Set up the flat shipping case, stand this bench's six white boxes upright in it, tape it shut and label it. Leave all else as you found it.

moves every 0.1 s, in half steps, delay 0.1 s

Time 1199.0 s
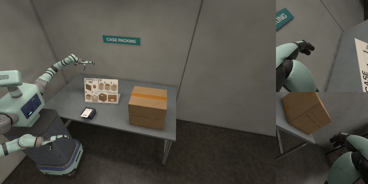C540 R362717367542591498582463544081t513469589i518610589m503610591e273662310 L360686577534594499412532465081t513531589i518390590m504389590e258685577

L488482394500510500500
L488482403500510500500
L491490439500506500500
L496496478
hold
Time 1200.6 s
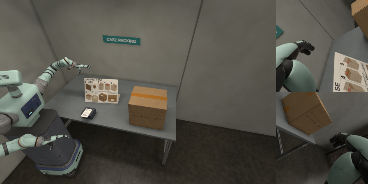C540 R363717369542591499580463547081t513469589i518610589m503610591e275662309 L354683557534594499410532469081t513531589i518390590m504389590e256681575

B488477549
B487474557
B487474558
B488476552
B491481540
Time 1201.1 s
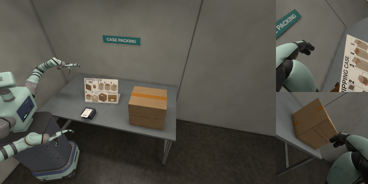C540 R368717379542590508569463561081t513469589i518610589m503610591e295662304 L322682560534594506418533452081t513531589i518390590m504389590e222681561

B495490523
hold
hold
hold
hold
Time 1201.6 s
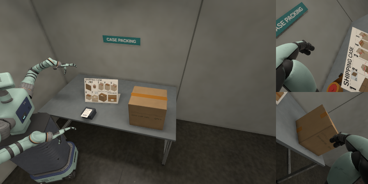C540 R370718382541591509567463564081t513469589i518610589m503610591e299662303 L316683562533594507420532449081t513531589i518390590m504389590e216681557

hold
hold
hold
hold
hold
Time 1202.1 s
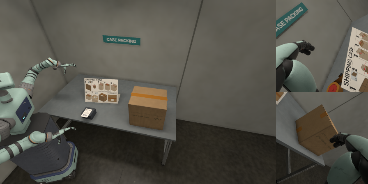C540 R369717382541591509567463564081t513469589i518610589m503610591e299662303 L316683561533594508420532449081t513531589i518390590m504389590e216681557

hold
R487508541504490501500t500505505i500494505m500495505
R479518583511478502500t500510509i500489509m500489509
R477522598513474502500t500511509i500489509m500488509
R476522598511474502500t500509506i500488508m500487508
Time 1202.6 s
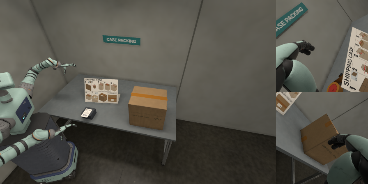C540 R366721397539590519559460570081t513476596i518602597m503602598e309667307 L316683561533594508420532449081t513531589i518390590m504389590e216681557

R474522598511474502500i500487508m500487507
R476520598513474502500t500504502i500487507m500488505
R476520598513474502500t500505502i500487504m500488502e566548551
R475522596513474502500t500506503i500487502m500489501e561548556
R477522596513474502500t500507504i500489500m500487500
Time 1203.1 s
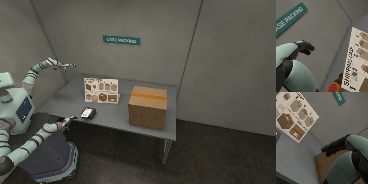C540 R359728425529588537541453578081t513485601i518582606m503583605e327680320 L316683562533594508420532449081t513531589i518390590m504389590e216681557

R477522598513474502500t500508504m500487501
R477522596513474502500t500510503i500493499m500488500
R478526591513476502500t500511502i500489500m500488500
R482540579516480501500t500511501i500488500m500488500
R485554564520484498500t500510500i500488500m500488500
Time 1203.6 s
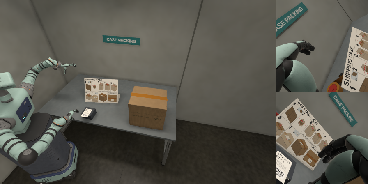C540 R353736451517583553524444579054t513499606i518567606m503565605e338698337 L316683562533594508420532449081t513531589i518390590m504389590e216681557

R492570544522490496500t500507499i500489500m500495500
R497586527525494493500t500508499i500495500m500495500
R501598516529498493500t500509500i500495500m500497500
R501600508527500493500t500511500i500498500
R500566500517502495500t500512500
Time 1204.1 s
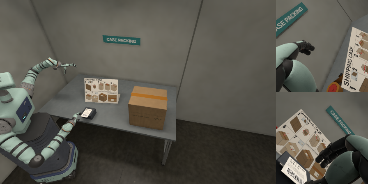C540 R353760461517568572516426566031t513512605i518556606m504556606e321735345 L316683562533594508420532449081t513531589i518390590m504389590e216681557

Rt500503500i500499500
R499502496t500508498i500494498m500497498
Rt500503500i501500500m500500499
Rt500506499i500498499m500499499
Rt501513497i500494498m500497499
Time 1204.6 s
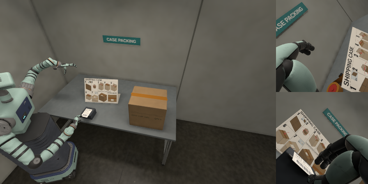C540 R353763460518565573516424563020t513521604i518554605m504555604e317739346 L316683562533594507420532449081t513531589i518390590m504389590e216681557

R502506510t500501500i500502500m500501501
R507524529t500504499i500499500m500500501
R509526539t499495502i500505502m500502502
R509512537i500503501m500501500
R508500533m500501500
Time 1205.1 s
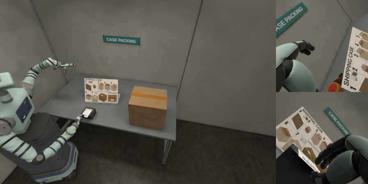C540 R355768468518565574516424563018t513524604i518554605m504555606e317742355 L316683562533594507420532449081t513531589i518390590m504389590e216681557

R506496531
R504496524
R502498510
hold
hold
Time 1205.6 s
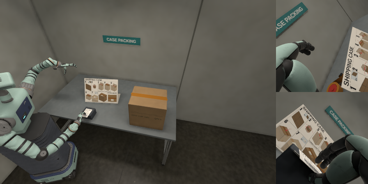C540 R356768474518565573516424563020t513523605i518555605m504555605e319742361 L316683562533594508420532449081t513531589i518390590m504389590e216681557

Rt500504500i500497500m500497500
Rt500506500i500495500m500495500
Rt500506500i500495500m500495500
Rt500506500i500495500m500495500
Rt500506500i500495500m500495500
Rt500506500i500495500m500495500
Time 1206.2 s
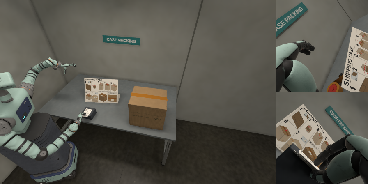C540 R356768474518565573516424563006t513531605i518549606m504549605e319742360 L316683562533594507420532449081t513531589i518390590m504389590e216681557

Rt500506500i500494500m500495500
Rt500503500m500499500
Rt501505498i499497499m500498499
Rt501510496i499495497m500497498
Rt501511495i499494496
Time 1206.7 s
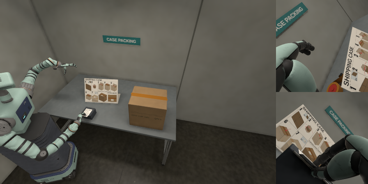C540 R356767474518565573516424563000t513534605i518547606m503547606e319742360 L316683562533594508420532449081t513531589i518390590m504389590e216681557

Rt501509497i500493497m500496498
Rt501506497m500495497
Rt501506498
hold
R499498494
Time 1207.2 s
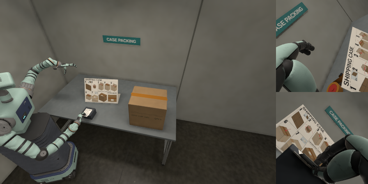C540 R356767474519565574516424563000t513535604i518546605m503547605e319742361 L316683562533594507420532449081t513531589i518390590m504389590e216681557

R494498479
R488498459
R486496446t501508497m501496499
R486496448i499494498
R486490448
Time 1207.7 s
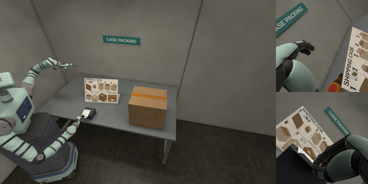C540 R354767464519565573516424563000t513536604i518545605m503547605e316742351 L316683561533594508420532449081t513531589i518390590m504389590e216681557

R486480446
R484462436
R482450434
R486466458
R495486485
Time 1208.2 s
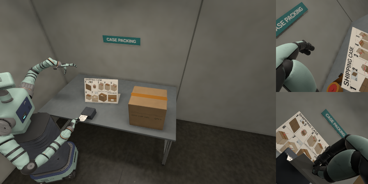C540 R350759449519566573516425564000t513537604i518546605m504546605e314736335 L316683562533594508420532449081t513531589i518390590m504389590e216681557

hold
hold
hold
hold
R497450496486498503500
